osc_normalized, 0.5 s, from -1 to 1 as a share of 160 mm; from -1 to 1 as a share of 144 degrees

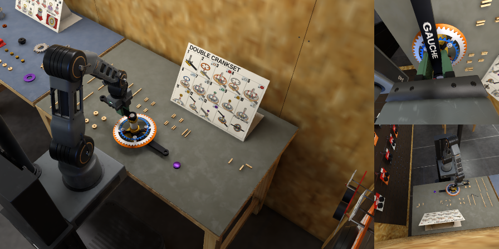R 377 81 143, 0 -1 -100, 100 -3 0, 22. Base. Camera -278 -723 1273, 51 36 -78, 58 -82 0

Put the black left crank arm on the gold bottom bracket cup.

[0.000, 0.000, -0.002, 0.000, 0.000, 0.000, 0.30, 0.000, 0.000, 0.000]
